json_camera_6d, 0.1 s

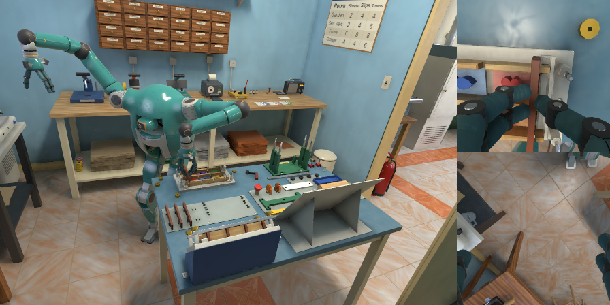R -964 -329 1337, -9 89 45, 97 19 -17, 126, tips 0 -75 146, 12 74 147, -12 74 147. L -212 103 1354, -5 89 46, -93 13 -35, 2, tips 0 9 145, 12 -10 147, -12 -10 146. Base. Camera 805, 9 -89 -45
{"right": {"position": [-0.964, -0.329, 1.337], "rotation": [0.238, -0.419, 0.876, 0.967, 0.186, -0.174], "gripper": 0.126, "thumb": [0.000, -0.075, 0.146], "index": [0.012, 0.074, 0.147], "middle": [-0.012, 0.074, 0.147]}, "left": {"position": [-0.212, 0.103, 1.354], "rotation": [0.371, 0.439, -0.818, -0.927, 0.131, -0.350], "gripper": 0.002, "thumb": [0.000, 0.009, 0.145], "index": [0.012, -0.010, 0.147], "middle": [-0.012, -0.010, 0.146]}, "base": [0.000, 0.000, 0.000]}

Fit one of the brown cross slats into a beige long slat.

{"right": {"position": [-0.965, -0.329, 1.336], "rotation": [0.238, -0.419, 0.876, 0.967, 0.186, -0.174], "gripper": 0.126, "thumb": [0.000, -0.075, 0.146], "index": [0.012, 0.074, 0.147], "middle": [-0.012, 0.074, 0.147]}, "left": {"position": [-0.213, 0.104, 1.355], "rotation": [0.378, 0.452, -0.808, -0.924, 0.128, -0.361], "gripper": 0.000, "thumb": [0.000, -0.009, 0.134], "index": [0.012, 0.007, 0.139], "middle": [-0.012, 0.005, 0.139]}, "base": [0.000, 0.000, 0.000]}
